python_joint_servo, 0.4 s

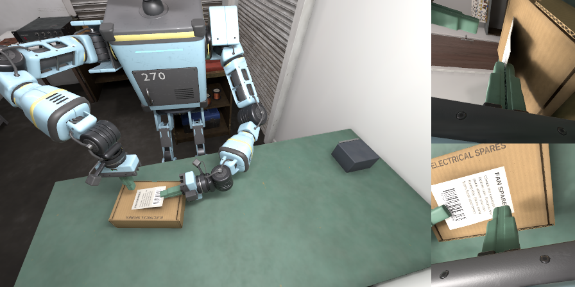R joints 123 26 -122 96 96 -57 74, 522 -121 139, 13 7 -99, -12 -99 -9, 0. L joints 59 20 -53 69 -56 49 1, 542 -19 98, 9 -98 -18, 3 18 -98, 0. Torso joints 470. Base. Camera 884 132 701, -68 6 -73, 11 99 -1
right.servo_j([2.141, 0.446, -2.124, 1.668, 1.683, -1.002, 1.284])
right.gripper.move(0.000)
left.servo_j([1.035, 0.357, -0.932, 1.210, -0.986, 0.858, 0.012])
left.gripper.move(0.000)
torso.move(0.470)
base.move(0.000, 0.000, 0.000)

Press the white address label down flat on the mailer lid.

right.servo_j([2.019, 0.431, -2.155, 1.583, 1.604, -0.878, 1.267])
left.servo_j([1.031, 0.352, -0.938, 1.182, -0.993, 0.865, -0.003])
torso.move(0.472)
